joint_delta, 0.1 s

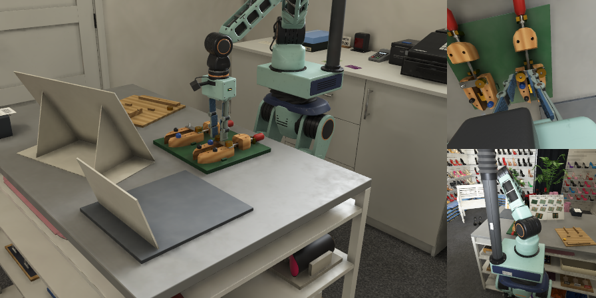R joints -48 48 -44 96 41 53 165, 531 157 77, 0 1 -100, -5 100 1, 32. Torso joints 429. Base. Camera 1462 1218 638, -61 -68 -40, -75 66 1

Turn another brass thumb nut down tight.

R503498504501496498486507 B500500500
